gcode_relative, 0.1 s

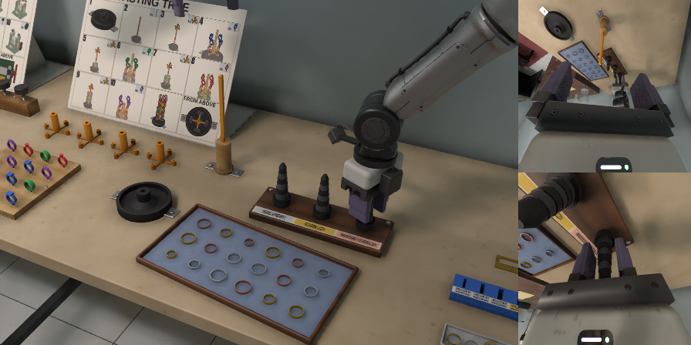R 114 -351 63, 0 0 -100, 88 -48 0, 33. L 279 13 319, -20 -18 -96, 67 -74 0, 94. Base. Camera -669 -430 670, 77 27 -57, 34 -94 0

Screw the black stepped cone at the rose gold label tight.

T1 G91 G1 X0.0 Y0.0 Z0.0 A0.0 B0.0 C0.0 S0.4
